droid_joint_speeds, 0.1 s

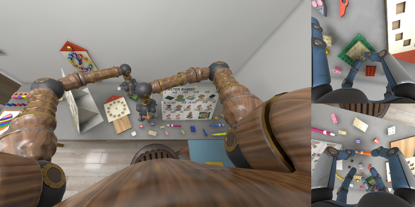R joints 31 71 -105 130 65 -91 56, 417 -9 157, 0 0 -100, 69 72 0, 72, tips 0 -46 179, 46 0 179, 0 46 178, -46 0 179. L joints 30 74 -107 87 74 -73 18, 696 98 52, 0 0 -100, -73 68 0, 17, tips 0 18 178, 143 0 160, 0 -19 178, -146 0 157. Torso joints 388. Base. Camera 103 -11 855, 48 -9 -87, -18 -98 0

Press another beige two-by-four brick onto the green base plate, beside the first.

[0.00, 0.00, 0.00, 0.00, 0.00, 0.00, 0.00, 0.63, 0.000, 0.000, 0.000, 0.000, 0.000, 0.000, 0.000, 0.000, 0.000, 0.000, 0.000, 0.000, 0.00, 0.00, 0.00, 0.00, 0.00, 0.00, 0.00, 0.94, 0.000, -0.015, -0.005, 0.000, 0.000, 0.000, 0.000, 0.020, -0.011, 0.000, 0.000, 0.000, 0.000, 0.000, 0.000, 0.00]
